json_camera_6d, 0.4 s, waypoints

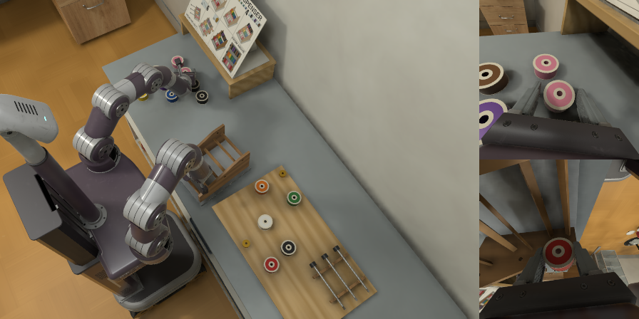R -207 23 1598, -34 -8 94, -76 61 -22, 55. L -247 -397 1874, -6 -48 87, 100 -4 5, 69. Base. Camera 1548, 2 -43 -90
{"right": {"position": [-0.207, 0.023, 1.598], "rotation": [0.553, 0.788, 0.271, -0.761, 0.610, -0.220], "gripper": 0.055}, "left": {"position": [-0.247, -0.397, 1.874], "rotation": [-0.011, -0.876, -0.482, 0.998, -0.038, 0.045], "gripper": 0.069}, "base": [0.000, 0.000, 0.000]}

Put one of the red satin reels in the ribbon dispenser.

{"right": {"position": [-0.210, 0.035, 1.627], "rotation": [0.553, 0.788, 0.270, -0.761, 0.609, -0.222], "gripper": 0.046}, "left": {"position": [-0.247, -0.397, 1.874], "rotation": [-0.011, -0.876, -0.483, 0.998, -0.038, 0.046], "gripper": 0.069}, "base": [0.000, -0.001, 0.000]}
